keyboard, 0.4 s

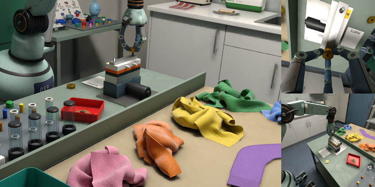R -2 397 1514, 1 100 -1, -65 1 76, 25, tips 0 -21 145, 18 10 146, -18 9 146. Base. Camera 570, 2 36 93, 100 -6 0

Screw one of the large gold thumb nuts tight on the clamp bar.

> a1 f4 x15
